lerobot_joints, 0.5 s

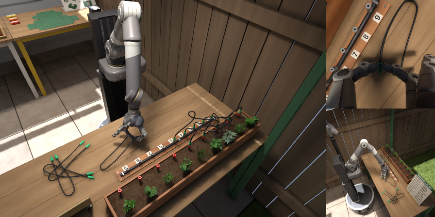R joints -4 34 -17 121 9 13 120, 565 -134 891, 23 -16 -96, -80 -60 -9, 5, tips 0 -16 158, 30 116 164, 0 12 160, -30 116 164. Torso joints 800. Base. Camera 1258 -405 1873, -59 39 -70, 52 85 4
{"j1.pos": -3.8, "j2.pos": 33.6, "j3.pos": -17.3, "j4.pos": 121.5, "j5.pos": 8.6, "j6.pos": 13.1, "j7.pos": 119.9, "grip.pos": 3, "thumb_x.pos": 0.0, "thumb_y.pos": -16.3, "thumb_z.pos": 157.8, "index_x.pos": 30.3, "index_y.pos": 116.4, "index_z.pos": 164.2, "middle_x.pos": 0.0, "middle_y.pos": 12.0, "middle_z.pos": 160.1, "ring_x.pos": -30.3, "ring_y.pos": 115.9, "ring_z.pos": 163.8, "t1.pos": 800.2, "forward.pos": 0.0, "left.pos": 0.0, "turn_left.pos": 0.0}

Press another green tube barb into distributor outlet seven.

{"j1.pos": -4.9, "j2.pos": 34.2, "j3.pos": -15.2, "j4.pos": 132.0, "j5.pos": 9.7, "j6.pos": -28.9, "j7.pos": 125.5, "grip.pos": 0, "thumb_x.pos": 0.0, "thumb_y.pos": -8.3, "thumb_z.pos": 154.1, "index_x.pos": 30.3, "index_y.pos": 116.8, "index_z.pos": 164.1, "middle_x.pos": 0.0, "middle_y.pos": -1.2, "middle_z.pos": 153.5, "ring_x.pos": -30.3, "ring_y.pos": 110.5, "ring_z.pos": 167.4, "t1.pos": 799.8, "forward.pos": 0.1, "left.pos": 0.0, "turn_left.pos": 0.0}
